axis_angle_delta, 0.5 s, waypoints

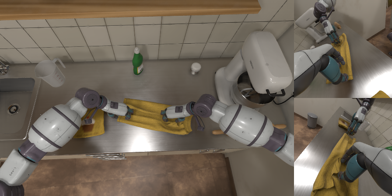R 724 66 39, 0 0 -100, 7 100 0, 37, tips 21 29 154, 30 87 155, 6 87 155. L 693 351 67, 0 0 -100, -18 98 0, 37, tips 21 -29 153, 30 -87 155, 6 -87 154. Camera 440 171 941, 40 6 -91, 14 -99 0

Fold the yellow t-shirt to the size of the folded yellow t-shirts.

right position: -7.1 1.4 0.9; rotation: -0.08 0.74 0.67 0.1; thumb: 0.0 0.0 0.0
left position: 0.0 0.0 0.0; gripper: 3.8; thumb: 0.0 0.0 0.0; middle: 0.0 0.0 0.0
